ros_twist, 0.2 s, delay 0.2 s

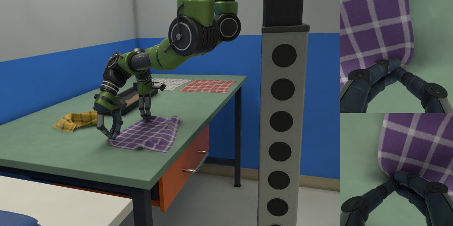R 382 -139 827, 0 0 -100, -13 99 0, 0, tips 0 -7 145, 12 6 147, -12 6 147. L 426 107 828, 0 0 -100, 46 89 0, 0, tips 0 1 144, 12 -2 147, -12 -4 145. Base. Camera -69 1060 1204, 27 -92 -28, -96 -27 -5

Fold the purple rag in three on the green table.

right_twist: {linear: {x: -0.002, y: 0.003, z: 0.032}, angular: {x: 0.00, y: 0.00, z: 0.00}}
right_gripper: {position: 0.000}
right_thumb: {thumb_x: 0.000, thumb_y: 0.000, thumb_z: 0.000}
right_index: {index_x: 0.000, index_y: 0.000, index_z: 0.000}
right_middle: {middle_x: 0.000, middle_y: 0.000, middle_z: 0.000}
left_twist: {linear: {x: -0.002, y: 0.003, z: 0.029}, angular: {x: 0.00, y: 0.00, z: 0.00}}
left_gripper: {position: 0.000}
left_thumb: {thumb_x: 0.000, thumb_y: 0.000, thumb_z: 0.000}
left_index: {index_x: 0.000, index_y: 0.000, index_z: 0.000}
left_middle: {middle_x: 0.000, middle_y: 0.000, middle_z: 0.000}
cmd_vel: {linear: {x: 0.000, y: 0.000}, angular: {z: 0.00}}
